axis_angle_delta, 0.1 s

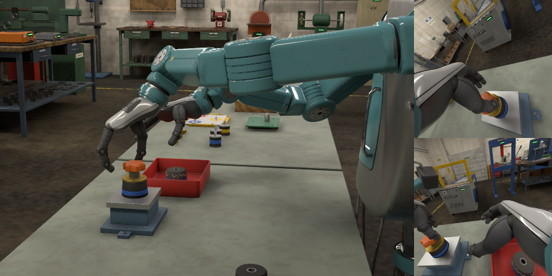R 610 -46 146, 20 77 -61, 97 -25 0, 72, tips 15 3 124, 21 90 126, 4 90 125. L 631 115 133, 1 -1 -100, -76 -65 0, 52, tips 24 -14 124, 21 -81 125, 4 -81 126. Base. Camera 239 1224 459, 19 -96 -23, -98 -19 1

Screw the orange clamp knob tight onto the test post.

right position: 0.0 0.0 0.1; gripper: 7.2; thumb: 0.0 0.0 0.0; index: 0.0 0.0 -0.1; middle: 0.0 0.0 0.0
left position: -1.4 2.5 -0.2; rotation: 0.16 0.03 0.99 3.0; gripper: 6.0; thumb: -0.7 0.8 0.0; index: 0.0 0.0 0.0; middle: 0.0 0.0 0.0
base: 0.0 0.0 0.0
